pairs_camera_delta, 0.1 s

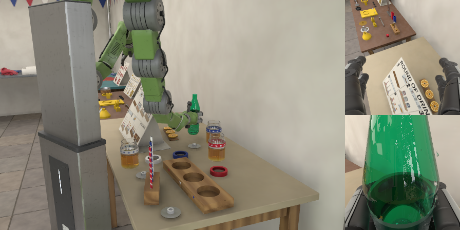R 139 1 1674, 47 -13 87, 88 15 -45, 0, tips 18 -8 143, 18 3 140, -18 6 142, -18 -4 142. L -202 -297 1655, 10 43 90, 99 1 -11, 126, tips 18 74 147, 18 -74 147, -18 -74 147, -18 74 147. Base. Camera 543, -1 -97 -25

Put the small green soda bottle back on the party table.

R: position x=+4 y=-6 z=+21 rotation rx=-0.7 ry=-1.4 rz=-2.4 thumb thumb_x=+0 thumb_y=+16 thumb_z=-8 index index_x=+0 index_y=-18 index_z=-10 middle middle_x=+0 middle_y=-25 middle_z=-14 ring ring_x=+0 ring_y=+25 ring_z=-14 | L: position x=+0 y=+0 z=+0 | base forward=+0 left=+0 turn_left=+0.0
